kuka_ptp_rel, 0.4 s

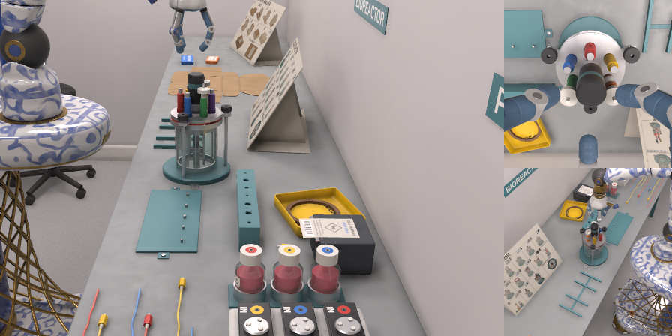R joints -1 7 21 105 -3 68 -43, 424 134 350, 0 -1 -100, 39 92 -1, 54, tips 0 -35 146, 30 17 146, -30 18 146. Torso joints 579. Base. Camera 705 -1297 668, -7 91 -41, 100 9 3

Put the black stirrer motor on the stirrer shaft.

PTP_REL {A1 1.55, A2 -10.60, A3 -1.22, A4 7.26, A5 3.96, A6 2.62, A7 -4.10}
GRIP(54.6)
